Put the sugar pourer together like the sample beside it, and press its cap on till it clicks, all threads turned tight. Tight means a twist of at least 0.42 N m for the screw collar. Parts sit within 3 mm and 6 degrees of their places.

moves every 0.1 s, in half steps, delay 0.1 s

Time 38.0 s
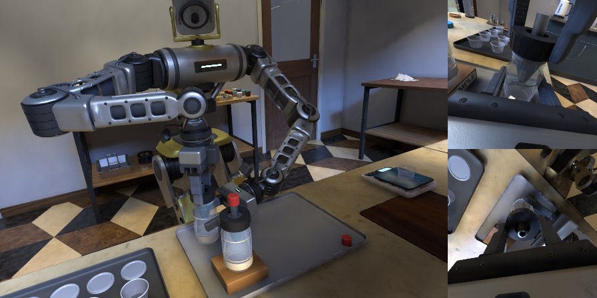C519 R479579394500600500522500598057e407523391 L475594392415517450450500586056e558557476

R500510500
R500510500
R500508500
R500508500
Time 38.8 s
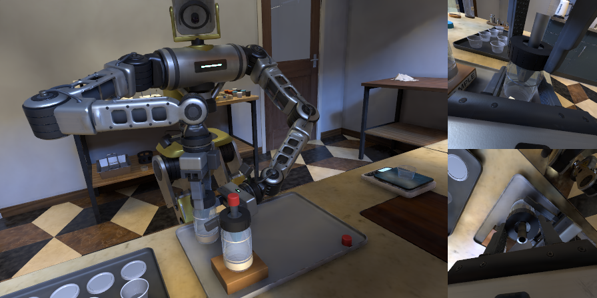C519 R479582394500600500522500598057e407524391 L475594393415517450449500586056e558557476

R500506500
hold
R500500500500500500500 L500500500500500500500
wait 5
R500502500500528500490
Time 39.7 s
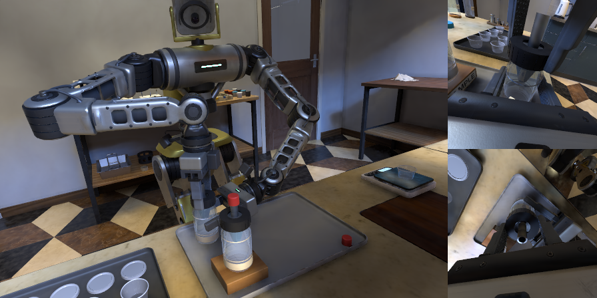C519 R479582394499600500522500598057e407524391 L475594393415517450449500586056e558557476

R500502502500560500500
R500502500500584500500
R500502500500598500500
R500502500500604500500
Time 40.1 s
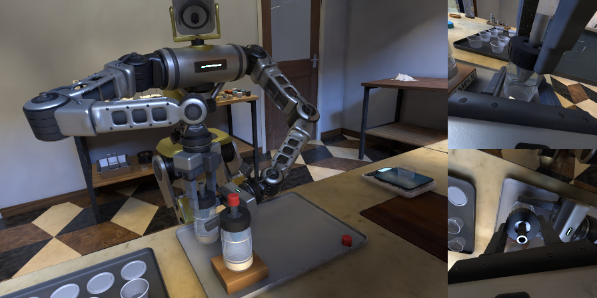C519 R479582394499600500564500577057e407525391 L475594393415517450450500586056e558557476

R500502502500606498500
R500502502500606500500
R500502500500602500500
R500502500500576500500
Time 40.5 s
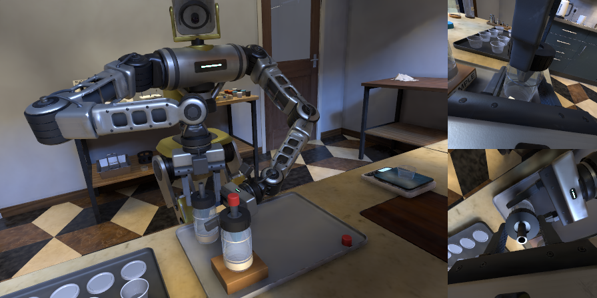C519 R479582394500600500600500509057e407527392 L475594393415517450450500586056e558557476

R500502500500550500500
R500502500500538500500
R500502500500536500500
R500502502500534500500
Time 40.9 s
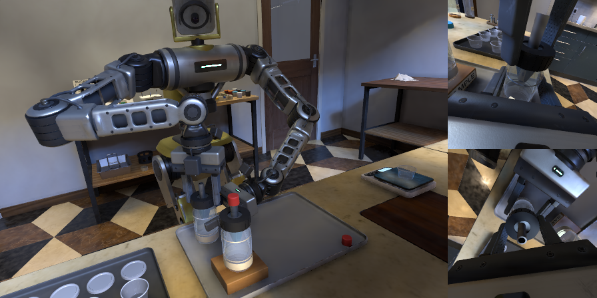C519 R478582394500600500596500471057e407528392 L475594393415517450450500586056e558557476

R500502502498534500500
R500502500500534500500
R500502500500536500500
R500502500500536500500
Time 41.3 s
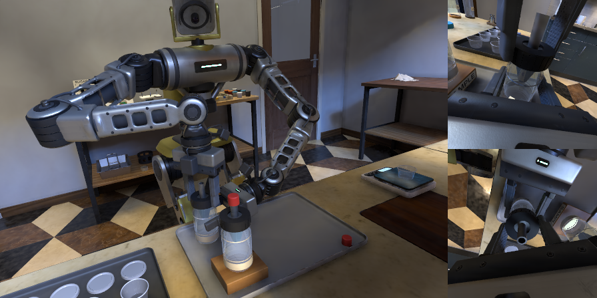C519 R478582394500600500585500447057e407529392 L475594393415517450450500586056e558557476

R500502500500534500500e500494498
R500502500500534500500
R500502500500536500500
R500502500498536500500
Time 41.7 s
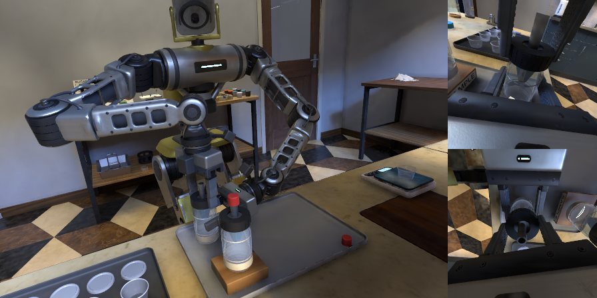C519 R478582394500600500568500427057e406528392 L475594393415517450450500586056e558557476

R500502500498534500500
R500502500500534500500
R500502500500534500500
R500502500500534500500
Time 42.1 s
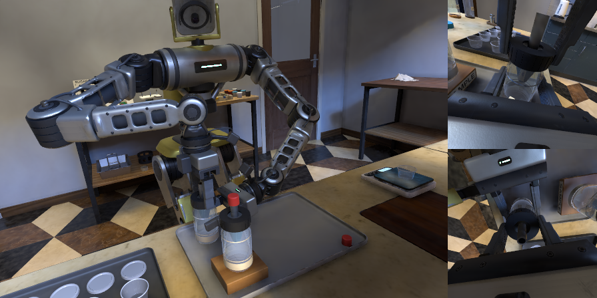C519 R478582394500600500546500411057e406529392 L475594393415517450450500586056e558557476

R500502500500540502500
R500502500500564502500
R500502500498590500500
R500502500498604500500
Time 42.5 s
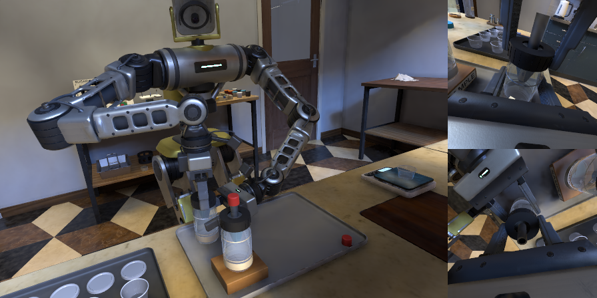C519 R478582394500600500508500400057e407530393 L475594393415517450450500586056e558557476

R500502500500606500500
R500502500500606500500
R500502500500602502500
R500502500500578502500
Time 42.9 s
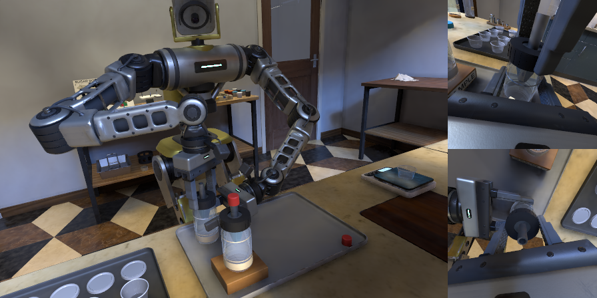C519 R478583395500600500435500424057e407533393 L475594393415517450450500586056e558557476

R500502500500550502500
R500502500500538500500
R500502500500536500500
R500502500500534502500
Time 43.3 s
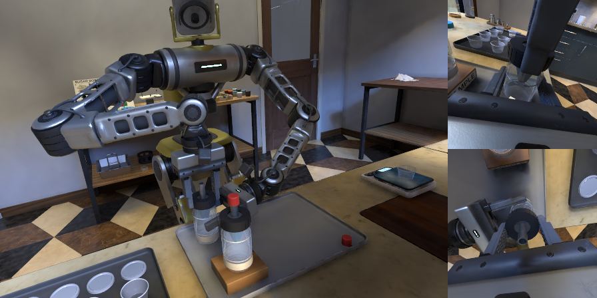C519 R478583395500600500411500455057e407534394 L475594393415517450450500586056e558557476

R500502500500538502500
R500502500500564500500
R500504500500592500500
R500502500500604502500
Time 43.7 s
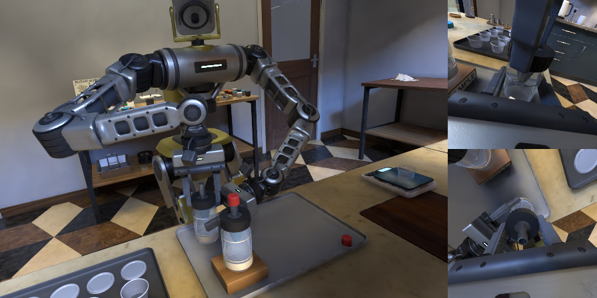C519 R478583395500600500400500494057e407535394 L475594393415517450450500586056e558557476

R500502500500606502500
R498504500500606500500e500506504
R498504500500604500500
R500502500502590500500
